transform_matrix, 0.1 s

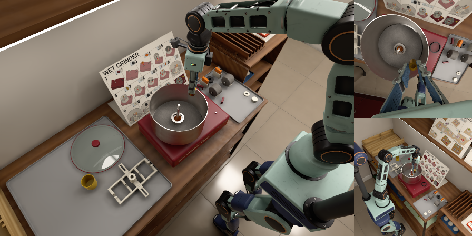R 497 107 300, -2 -1 -100, 52 -85 0, 23. Base. Camera 158 552 926, 37 -40 -84, -69 -72 4
matrix: 0.854 0.519 -0.018 0.497 0.519 -0.855 -0.012 0.107 -0.021 0.001 -1.000 0.300; gripper: 0.023
base: 0.000 0.000 0.000

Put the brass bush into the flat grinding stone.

matrix: 0.854 0.520 -0.017 0.502 0.520 -0.854 -0.006 0.157 -0.017 -0.004 -1.000 0.300; gripper: 0.012
